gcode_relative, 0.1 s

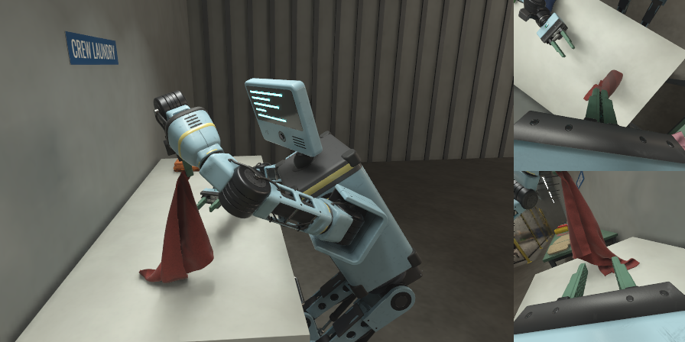R 498 -81 977, 37 93 -8, 93 -37 0, 45. L 511 143 1189, -11 -30 -95, -33 91 -25, 3. Base. Camera 356 1134 1489, -4 -95 -29, -100 5 -2

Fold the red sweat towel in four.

T2 G91 G1 X-2.4 Y-0.1 Z0.2 A0.8 B-1.7 C-2.8 S0.3
